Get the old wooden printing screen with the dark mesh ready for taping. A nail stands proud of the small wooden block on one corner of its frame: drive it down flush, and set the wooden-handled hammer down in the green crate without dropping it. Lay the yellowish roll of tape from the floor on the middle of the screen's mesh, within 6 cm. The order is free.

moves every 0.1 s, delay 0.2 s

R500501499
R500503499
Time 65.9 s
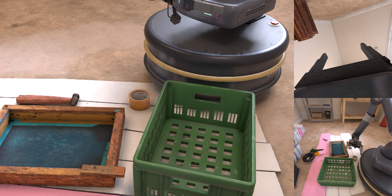C536 R555571456590507456543509590110e517487498

R500508499e500505502
R500511499e500508502
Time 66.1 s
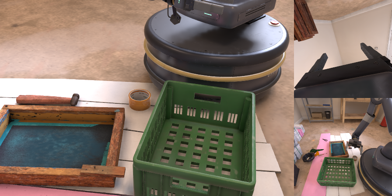C536 R555572456590507456543509590110e517487498

R500508500e501506503
hold
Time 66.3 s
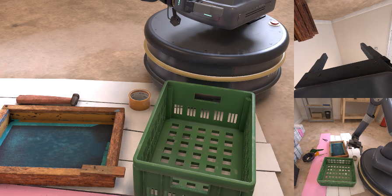C536 R555574456590507456543509590110e517490498

hold
hold
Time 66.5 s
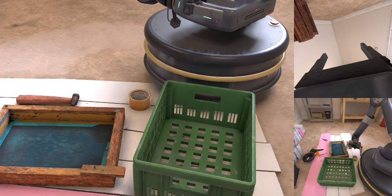C536 R555574456590507456543509590110e517490499

hold
R492510498501502502500
R483520498503504503500
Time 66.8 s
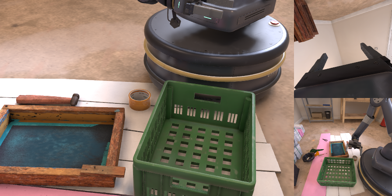C536 R555574456590507456543509590110e517490499

R474531499504507505500
R467538501505508506500
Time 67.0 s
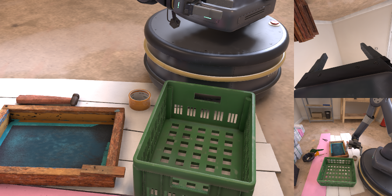C536 R553577456588509454545509589110e514492499

R464543503505509507500
R463544506506509507500
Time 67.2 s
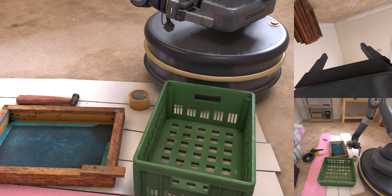C536 R547584456585513450550507586110e509496499

R463545509506509507500
R464545512506509507500
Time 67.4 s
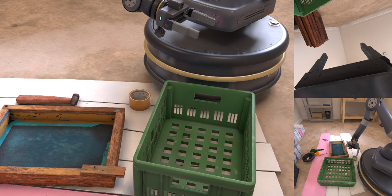C536 R539593457581519445555507583110e503501501

R466545514507509507500
R467546517507508507500
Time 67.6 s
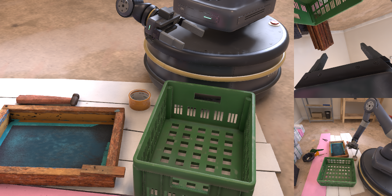C536 R531602460576525441560506580110e496507504

R469545519507508507500
R470544521507508506500
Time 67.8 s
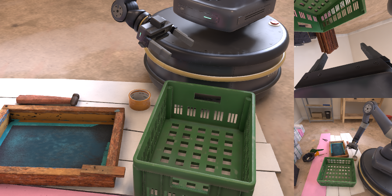C536 R523612463571532437565505576110e491512507

R472544524507507506500
R474545526507507506500
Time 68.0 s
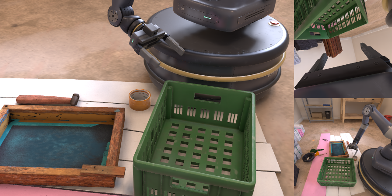C536 R517622468565538435569504572110e485518511

R477545528508507505500
R479544530508507505500
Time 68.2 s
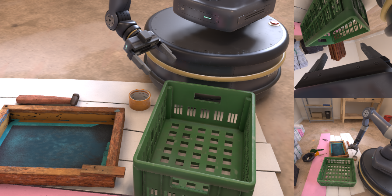C536 R511631473560544434573504569110e481523516

R481544532508507505500
R483543533508506505500
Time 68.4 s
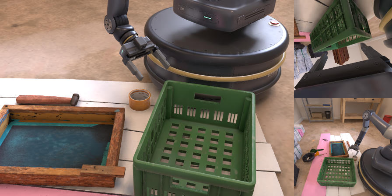C536 R506641480555550433576502565110e477529522

R486542533508506504500
R489538531507506504500
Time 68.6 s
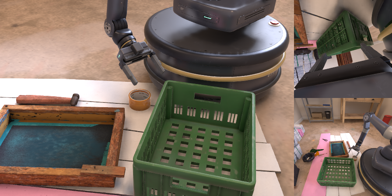C536 R502650487550555433579501561110e474535528

R493530525506504503500
R496521518504503502500
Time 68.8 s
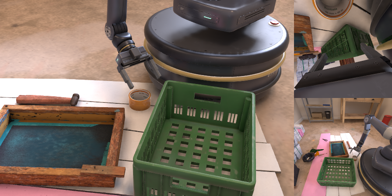C536 R499659494546560434582500557110e471541534

R498512509
hold
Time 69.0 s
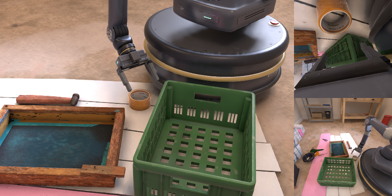C536 R498664499543563435584500555110e471544537

hold
hold
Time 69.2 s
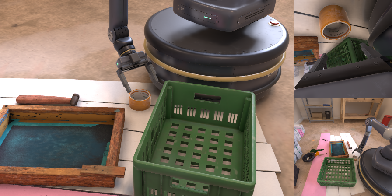C536 R498666501542564435584500554110e470545538

hold
hold
R500501499
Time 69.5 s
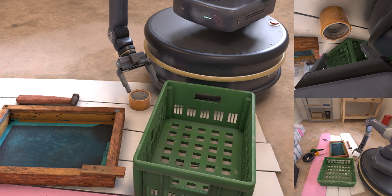C536 R498666501542564435584500554110e470545538

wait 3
R500510500501500500500
R500520500
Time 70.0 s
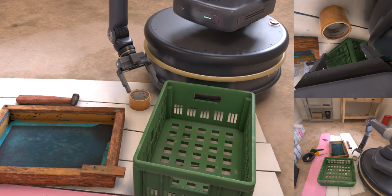C536 R498666501542564435584500554110e470545538

R499529500
R499533501
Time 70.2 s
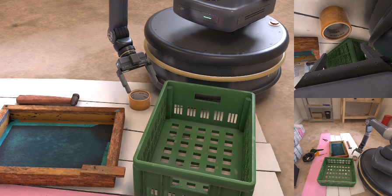C536 R498669501542564436584499554110e470549537

R499531501500500501500
R499526501
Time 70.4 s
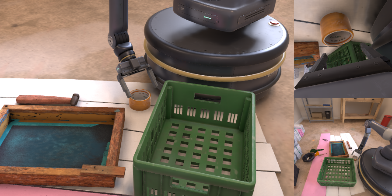C536 R498675501542564436584499554110e470555538

R499520501
R500516501
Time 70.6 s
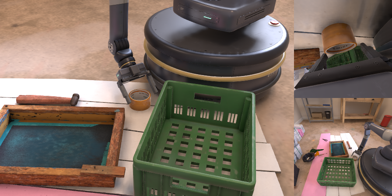C536 R497681501542564436584500554110e471561538

R500509500
R500504500
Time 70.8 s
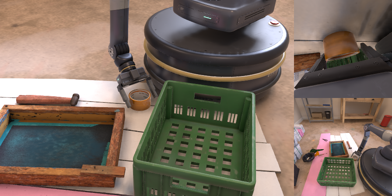C536 R497685501541564436584500554110e471564538

hold
R500501500501500500471
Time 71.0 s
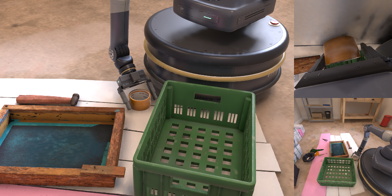C536 R497686501541565436584500554110e471565538

hold
hold
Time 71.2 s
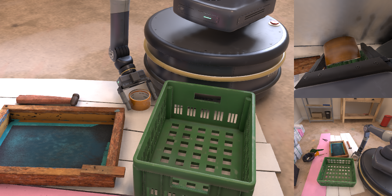C536 R497687501541565436584500554110e471565538

hold
hold
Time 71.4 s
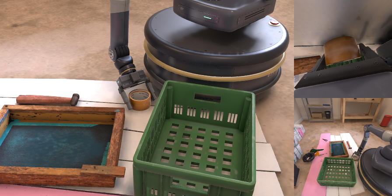C536 R497687501541565436584500554093e471565538

hold
hold
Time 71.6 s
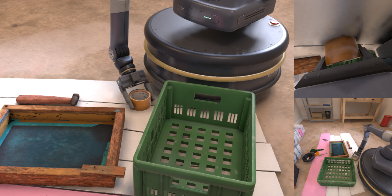C536 R497687501541565436584500554087e471565538

hold
R499489500
R496476498
R483469492502504502500
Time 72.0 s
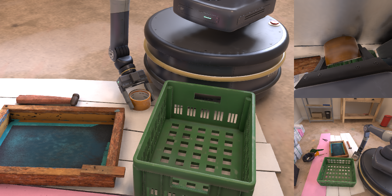C536 R497686501541565436584500554087e471563538

R469468486505508503500
R458470480506511504500
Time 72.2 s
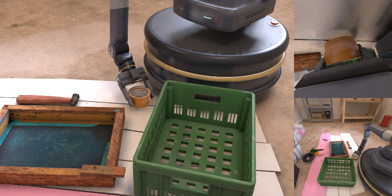C536 R496680500540566436584500554087e470555537

R453474476506513505500
R452476473505515505500
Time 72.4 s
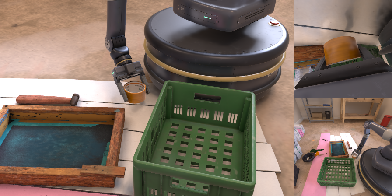C536 R488673497534569437588500547087e471546534

R451478471503516505500
R451486469502516505500
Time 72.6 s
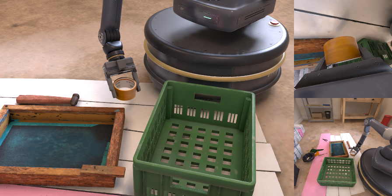C536 R477667492525573437592501538087e473539530

R450496467502517504500
R451507465501518503500
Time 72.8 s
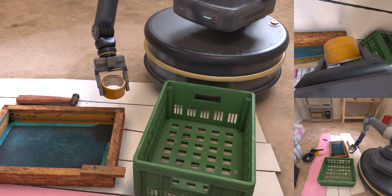C536 R467662486515575436596504527087e474536526

R454515464499518503500
R457518462498518502500
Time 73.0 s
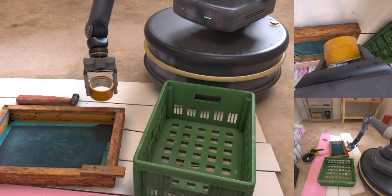C536 R456662478505576435599506514087e475538522

R458518460497518501500
R459517457495519501500
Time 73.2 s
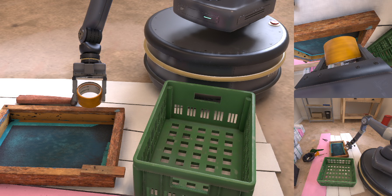C536 R446665471495576435600507501087e476544517

R462516455493520500500
R465515452491521499500
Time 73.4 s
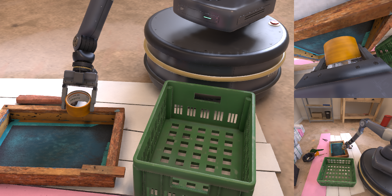C536 R437669462486574434599508488087e477551513

R470515454491520498500
R480522466493515498500
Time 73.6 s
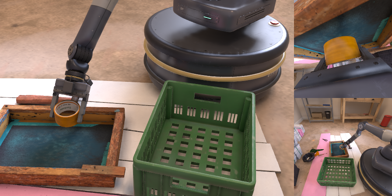C536 R429671452477570433596506473087e480560508

R490528481495508499500
R497528492
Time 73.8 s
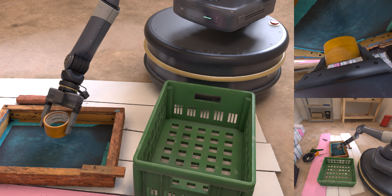C536 R423674442468566432591502459087e483569505

R499522499
R500513501500501500500
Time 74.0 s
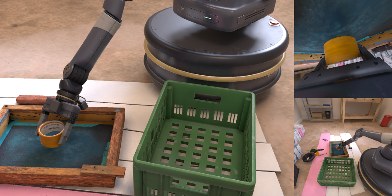C536 R421680439466564431589500455087e486578506

R500506501
hold
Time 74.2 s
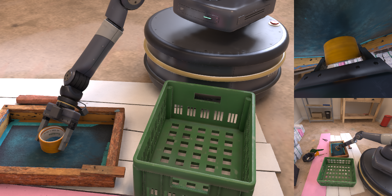C536 R421684439466564431589500455087e487581506

hold
hold
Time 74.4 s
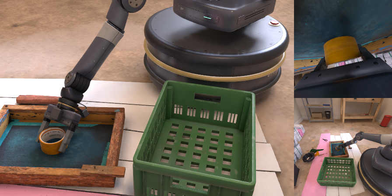C536 R421684439465564431589500454087e487581506

hold
R500503501
hold
R499502500
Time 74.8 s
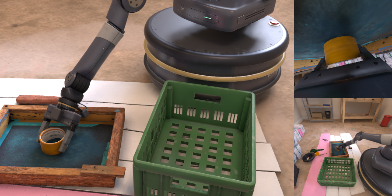C536 R421684439465564431589500455087e487582506

hold
hold
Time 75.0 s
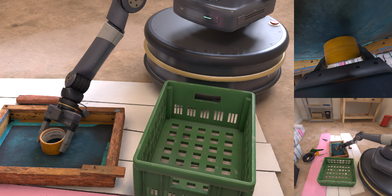C536 R421685439465564431589500455087e487582506

R500502500
R500504500
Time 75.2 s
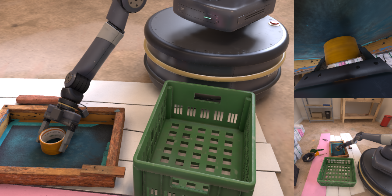C536 R421685439465564431589500455087e487582506

R500506500501500500500
R500507500
